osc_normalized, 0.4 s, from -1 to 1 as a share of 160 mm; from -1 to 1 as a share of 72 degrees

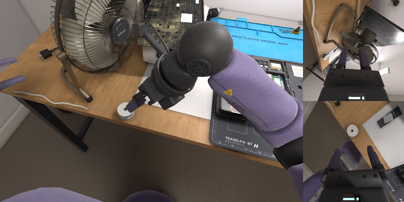R 319 87 114, 7 47 -88, 85 -49 -19, 68. L 292 377 143, 90 -14 -42, 44 25 86, 29. Camera 134 21 405, 53 15 -84, 27 -96 0

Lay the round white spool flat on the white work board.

[-0.054, 0.233, -0.187, -0.086, -0.100, -0.061, -1.00, -0.024, 0.118, -0.322, 0.355, 0.372, 0.052, 0.38]
